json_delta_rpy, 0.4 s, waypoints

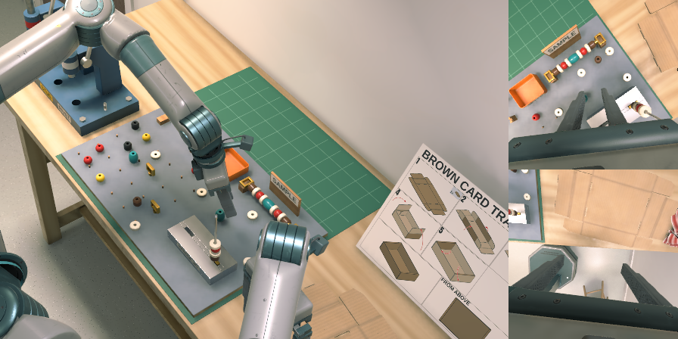R 463 -439 273, 0 0 -100, 0 -100 0, 128. L 633 -31 108, 24 -10 -97, -38 -92 0, 37. Base. Camera -8 -986 1480, 40 54 -74, 84 -54 5

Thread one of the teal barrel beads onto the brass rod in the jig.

{"right": {"position": {"x": 0.6, "y": -0.2, "z": -0.6}}, "left": {"position": {"x": 1.3, "y": 35.0, "z": -34.0}, "rotation": {"roll": 0.1, "pitch": 0.1, "yaw": -1.4}}, "base": {"forward": 0.8, "left": -0.3, "turn_left": 0.0}}
